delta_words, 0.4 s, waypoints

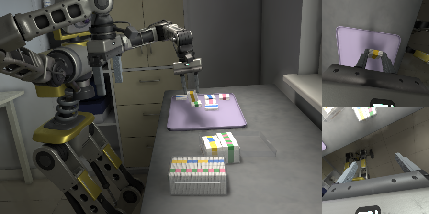R -152 210 822, 0 100 0, -24 0 -97, 110. L 92 368 1230, 8 99 -14, -98 11 17, 37. Base. Camera 518, -3 33 94, 100 8 0

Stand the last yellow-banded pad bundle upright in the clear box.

R right 0 L right 18 down 9 near 113 tipnear 24 ccw 6 tipleft 5 close 1 B500500500
